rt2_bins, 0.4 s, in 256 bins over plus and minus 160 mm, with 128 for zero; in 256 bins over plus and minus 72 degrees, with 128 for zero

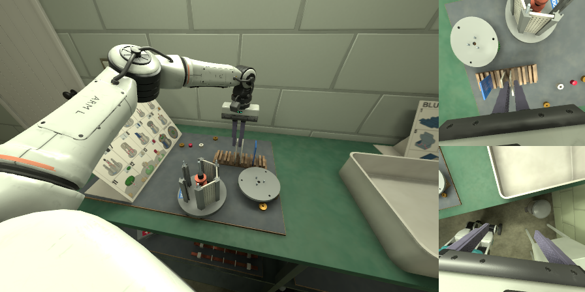R 383 -348 289, 0 0 -100, 0 -100 0, 128. L 602 246 120, 0 0 -100, -34 94 0, 13. Head 32 38. Camera 143 46 490, 67 42 -62, 53 -85 0

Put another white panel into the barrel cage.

0 128 128 128 128 128 128 0 128 127 128 128 128 128 254 128 128
